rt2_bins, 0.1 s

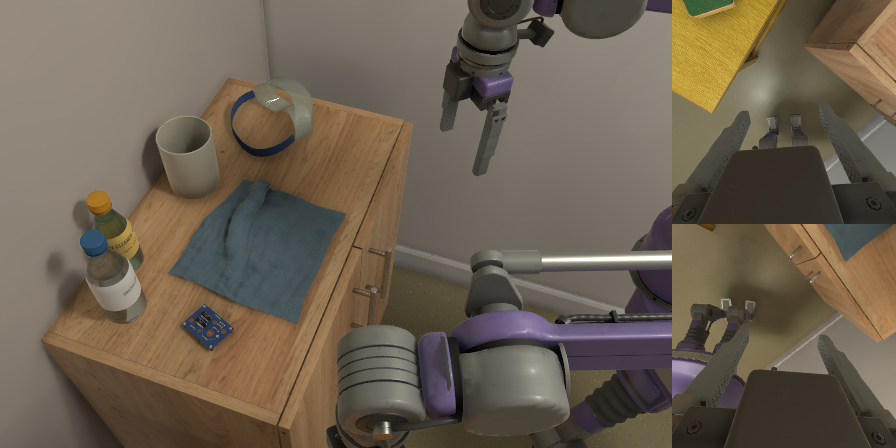R 282 -362 1082, 0 0 -100, 0 -100 0, 80. L 565 -46 975, 0 0 -100, 0 -100 0, 80. Camera 680 132 1686, -24 -56 -79, -92 38 1

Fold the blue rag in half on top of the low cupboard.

0 128 128 128 128 128 128 0 128 128 128 128 128 128 0
